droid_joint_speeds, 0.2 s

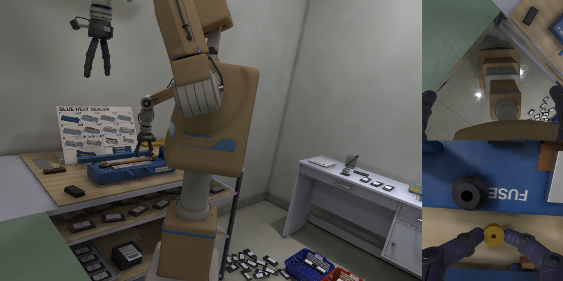R joints 67 66 -100 66 -57 3 45, 323 -569 51, 0 0 -100, 68 73 0, 19, tips 0 -16 146, 0 19 146. L joints 159 -8 -129 80 -50 74 -88, 342 58 524, 0 0 -100, 0 -100 0, 126, tips 0 75 146, 0 -74 147. Torso joints 654. Base. Camera -15 945 600, -1 -97 -25, -99 -3 15

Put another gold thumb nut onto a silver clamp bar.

[0.56, 0.27, 0.00, 0.60, -0.53, -0.16, -0.93, 0.98, 0.000, 0.010, -0.004, 0.000, -0.013, -0.005, 0.00, 0.00, 0.00, 0.00, 0.00, 0.00, 0.00, 0.00, 0.000, 0.000, 0.000, 0.000, 0.000, 0.000, 0.000, 0.000, 0.000, 0.00]
